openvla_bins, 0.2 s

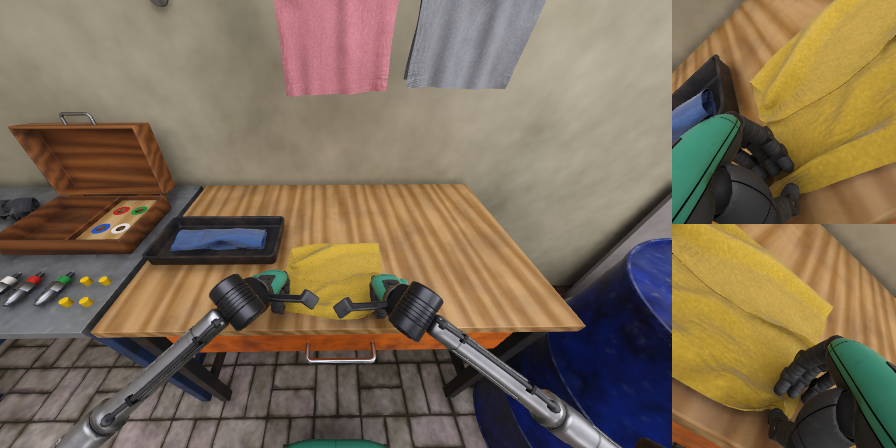R 97 198 527, 0 74 67, -1 -67 74, 17, tips 16 38 120, 21 67 124, 4 73 124, -12 74 122, -27 76 109. L -128 191 536, 0 75 66, 0 66 -75, 15, tips 17 -39 119, 20 -66 123, 4 -71 123, -13 -74 122, -27 -75 109. Base. Head 0 34. Camera 1310, 0 -75 -66

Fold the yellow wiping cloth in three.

128 127 130 128 128 128 0 128 126 130 128 126 127 128 125 128 128 123 128 128 124 128 128 127 130 128 128 128 5 128 130 130 128 129 128 128 129 128 128 132 128 128 132 128 128 128 128 128 128
